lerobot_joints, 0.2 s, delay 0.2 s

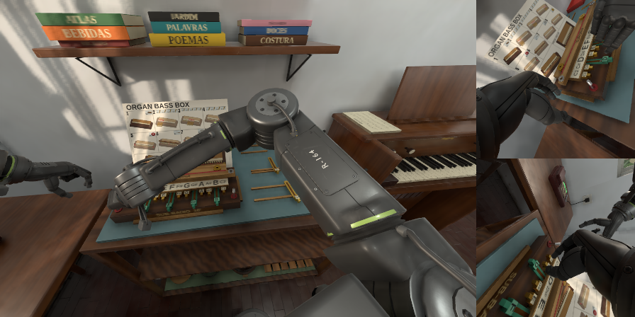R joints 106 6 -110 102 54 -47 33, 501 131 118, 48 -14 -87, 27 96 0, 9, tips 13 24 104, 13 55 105, 5 37 60, -8 33 55, -18 33 49. L joints 102 56 -103 80 118 -57 -36, 593 273 152, 0 0 -100, -60 80 0, 32, tips 12 -17 104, 20 -62 105, 5 -61 105, -8 -34 55, -18 -32 50. Torso joints 620. Base. Head -24 40. Camera 132 -33 520, 70 -31 -64, -41 -91 0
{"right_j1.pos": 105.9, "right_j2.pos": 6.5, "right_j3.pos": -110.1, "right_j4.pos": 101.6, "right_j5.pos": 53.7, "right_j6.pos": -47.0, "right_j7.pos": 33.1, "right_grip.pos": 11, "right_thumb_x.pos": 12.5, "right_thumb_y.pos": 24.4, "right_thumb_z.pos": 104.3, "right_index_x.pos": 13.0, "right_index_y.pos": 54.7, "right_index_z.pos": 105.4, "right_middle_x.pos": 5.0, "right_middle_y.pos": 36.7, "right_middle_z.pos": 59.7, "right_ring_x.pos": -7.9, "right_ring_y.pos": 33.5, "right_ring_z.pos": 54.9, "right_little_x.pos": -17.8, "right_little_y.pos": 32.8, "right_little_z.pos": 48.9, "left_j1.pos": 102.0, "left_j2.pos": 55.7, "left_j3.pos": -102.8, "left_j4.pos": 80.4, "left_j5.pos": 117.8, "left_j6.pos": -56.8, "left_j7.pos": -36.1, "left_grip.pos": 39, "left_thumb_x.pos": 12.3, "left_thumb_y.pos": -17.0, "left_thumb_z.pos": 104.3, "left_index_x.pos": 19.7, "left_index_y.pos": -61.5, "left_index_z.pos": 105.0, "left_middle_x.pos": 4.9, "left_middle_y.pos": -61.1, "left_middle_z.pos": 105.0, "left_ring_x.pos": -8.4, "left_ring_y.pos": -34.0, "left_ring_z.pos": 55.1, "left_little_x.pos": -18.0, "left_little_y.pos": -32.3, "left_little_z.pos": 49.7, "t1.pos": 620.2, "forward.pos": 0.0, "left.pos": 0.0, "turn_left.pos": 0.0, "pan.pos": -24.0, "tilt.pos": 40.0}

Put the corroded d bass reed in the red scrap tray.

{"right_j1.pos": 105.9, "right_j2.pos": 6.4, "right_j3.pos": -110.1, "right_j4.pos": 101.6, "right_j5.pos": 53.8, "right_j6.pos": -47.0, "right_j7.pos": 33.1, "right_grip.pos": 45, "right_thumb_x.pos": 12.5, "right_thumb_y.pos": 4.0, "right_thumb_z.pos": 105.9, "right_index_x.pos": 15.0, "right_index_y.pos": 76.0, "right_index_z.pos": 107.1, "right_middle_x.pos": 3.7, "right_middle_y.pos": 47.0, "right_middle_z.pos": 88.8, "right_ring_x.pos": -7.9, "right_ring_y.pos": 33.5, "right_ring_z.pos": 55.3, "right_little_x.pos": -17.3, "right_little_y.pos": 32.9, "right_little_z.pos": 50.1, "left_j1.pos": 102.0, "left_j2.pos": 55.7, "left_j3.pos": -102.8, "left_j4.pos": 80.4, "left_j5.pos": 117.8, "left_j6.pos": -56.8, "left_j7.pos": -36.1, "left_grip.pos": 39, "left_thumb_x.pos": 12.4, "left_thumb_y.pos": -16.8, "left_thumb_z.pos": 104.3, "left_index_x.pos": 19.7, "left_index_y.pos": -61.5, "left_index_z.pos": 105.0, "left_middle_x.pos": 4.9, "left_middle_y.pos": -60.4, "left_middle_z.pos": 104.9, "left_ring_x.pos": -8.5, "left_ring_y.pos": -34.0, "left_ring_z.pos": 55.2, "left_little_x.pos": -17.5, "left_little_y.pos": -32.4, "left_little_z.pos": 49.2, "t1.pos": 620.2, "forward.pos": 0.0, "left.pos": 0.1, "turn_left.pos": 0.0, "pan.pos": -23.9, "tilt.pos": 39.9}
